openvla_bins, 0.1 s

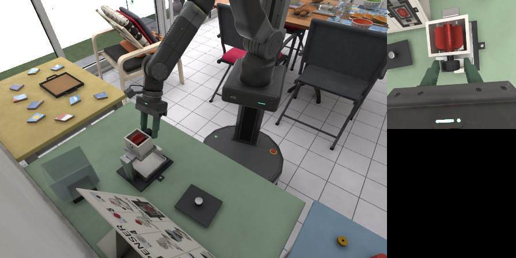R -156 11 805, -14 93 33, -77 -32 56, 47. Camera 724, -1 -71 -70

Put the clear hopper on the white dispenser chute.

130 122 127 128 128 128 203
